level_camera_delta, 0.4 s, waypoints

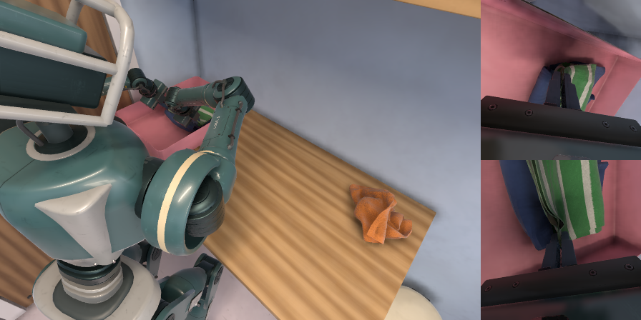R -172 658 854, 18 84 52, 53 -52 66, 4. L -317 661 963, 26 85 45, 54 -52 67, 4. Base. Camera 1475, 1 72 69, 100 -2 0

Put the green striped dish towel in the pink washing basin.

R497505495502500499498 L496508495502499498498 B500500500
